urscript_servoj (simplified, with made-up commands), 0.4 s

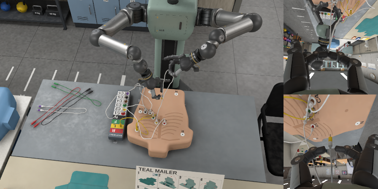R joints 97 35 -84 99 -67 12 -8, 577 -17 240, 13 52 -84, -97 23 -1, 21, tips 0 -22 129, 23 99 132, 0 17 130, -23 100 132. L joints 127 38 -105 91 -40 46 -1, 581 16 452, 7 -75 -66, 100 7 2, 0, tips 0 2 128, 23 -87 142, 0 -13 129, -23 -77 146. Torso joints 681. Base. Camera 1559 21 1571, -59 -9 -81, -13 99 -2
right: servoj([1.6878, 0.6105, -1.4582, 1.7257, -1.1644, 0.2167, -0.1353])
right: rq_move(212)
right: set_thumb([0.000, -0.022, 0.129])
right: set_index([0.023, 0.099, 0.132])
right: set_middle([0.000, 0.017, 0.130])
right: set_ring([-0.023, 0.100, 0.132])
left: servoj([2.2226, 0.6643, -1.8349, 1.5965, -0.6977, 0.8042, -0.0127])
left: rq_move(255)
left: set_thumb([0.000, 0.002, 0.128])
left: set_index([0.023, -0.087, 0.142])
left: set_middle([0.000, -0.013, 0.129])
left: set_ring([-0.023, -0.077, 0.146])
set_torso([0.681])
set_base([0.000, 0.000, 0.0000])

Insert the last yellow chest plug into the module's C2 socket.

right: servoj([1.6836, 0.5884, -1.4594, 1.7146, -1.1584, 0.2056, -0.1277])
right: rq_move(230)
right: set_thumb([0.000, -0.016, 0.129])
right: set_index([0.023, 0.103, 0.129])
right: set_middle([0.000, 0.014, 0.130])
right: set_ring([-0.023, 0.103, 0.129])
left: set_thumb([0.000, -0.009, 0.120])
left: set_index([0.023, -0.089, 0.140])
left: set_middle([0.000, 0.005, 0.118])
